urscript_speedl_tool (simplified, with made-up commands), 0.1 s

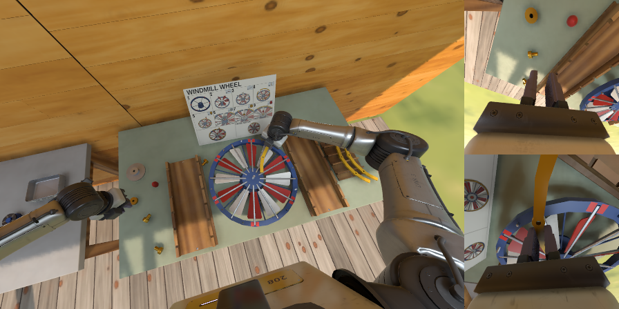R 177 684 318, 0 100 0, 77 0 -63, 13. L -391 605 39, 1 100 0, 79 0 62, 18. Base. Head -15 69. Camera 800, 0 93 36, 100 0 0

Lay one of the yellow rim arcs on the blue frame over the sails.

right: speedl(in_tool([-0.160, -0.215, 0.001, -0.01, -0.01, 0.79]), a=5)
right: rq_move(255)
left: speedl(in_tool([0.000, 0.000, 0.000, 0.00, 0.00, 0.00]), a=5)
left: rq_move(206)
set_base([0.000, 0.000, 0.00])
set_head([0.00, 0.00])
